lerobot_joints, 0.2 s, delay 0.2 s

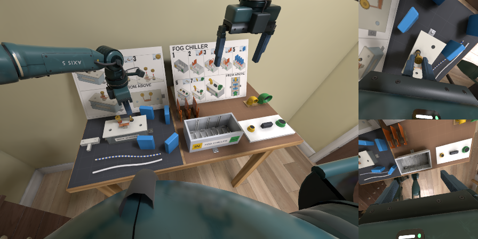R joints 124 49 -105 93 -67 100 -136, 458 -262 345, -1 0 -100, 0 -100 0, 110. L joints 102 16 -118 70 -70 72 151, 553 99 131, 0 0 -100, -97 -23 0, 20. Torso joints 402. Base. Camera 106 -17 526, 66 -14 -74, -21 -98 0
{"right_j1.pos": 124.0, "right_j2.pos": 49.1, "right_j3.pos": -104.7, "right_j4.pos": 93.2, "right_j5.pos": -67.0, "right_j6.pos": 100.4, "right_j7.pos": -136.5, "right_grip.pos": 100, "left_j1.pos": 101.8, "left_j2.pos": 16.2, "left_j3.pos": -118.0, "left_j4.pos": 70.2, "left_j5.pos": -69.9, "left_j6.pos": 71.7, "left_j7.pos": 151.1, "left_grip.pos": 18, "t1.pos": 402.1, "forward.pos": 0.0, "left.pos": 0.0, "turn_left.pos": 0.0}

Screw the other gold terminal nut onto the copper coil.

{"right_j1.pos": 124.0, "right_j2.pos": 49.1, "right_j3.pos": -104.7, "right_j4.pos": 93.3, "right_j5.pos": -67.0, "right_j6.pos": 100.4, "right_j7.pos": -136.5, "right_grip.pos": 100, "left_j1.pos": 99.5, "left_j2.pos": 16.1, "left_j3.pos": -118.9, "left_j4.pos": 69.9, "left_j5.pos": -71.3, "left_j6.pos": 69.4, "left_j7.pos": 151.3, "left_grip.pos": 9, "t1.pos": 402.1, "forward.pos": 0.0, "left.pos": 0.0, "turn_left.pos": 0.0}
